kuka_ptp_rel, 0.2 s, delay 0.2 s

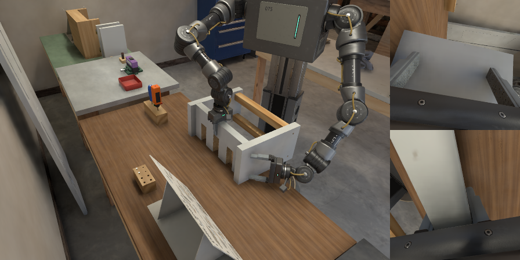R joints 79 10 -116 93 -63 -12 106, 456 -95 140, 0 -1 -100, 92 -39 0, 35. L joints 33 26 -79 47 7 55 133, 545 130 97, 35 -94 -4, 0 -4 100, 108. Torso joints 895. Base. Camera 1399 450 937, -65 -48 -59, -59 81 -1

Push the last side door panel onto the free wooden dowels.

R: PTP_REL {A1 0.04, A2 -0.01, A3 0.04, A4 -0.09, A5 -0.02, A6 0.11, A7 -0.06}
R: GRIP(0.0)
L: PTP_REL {A1 -0.17, A2 -0.04, A3 0.23, A4 -0.11, A5 0.01, A6 0.17, A7 -0.12}
L: GRIP(109.5)
SET_base({forward 0.0, left 0.0, turn_left 0.05})
